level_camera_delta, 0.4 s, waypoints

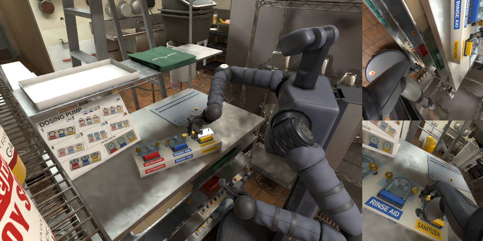R 52 667 855, -12 99 -6, -44 0 90, 33, tips 15 25 124, 24 68 125, 8 78 125, -13 65 120, -21 39 59. L 246 719 615, 52 5 85, 46 -86 -23, 96, tips 15 12 123, 21 -106 124, 4 -106 125, -13 -107 122, -28 -104 102. Base. Camera 771, -1 56 83, 100 1 0

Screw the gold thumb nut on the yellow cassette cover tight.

R490503505500520501499t501500500i500501501m496499500r503513503l501500499 L498500501500500500500 B500500500
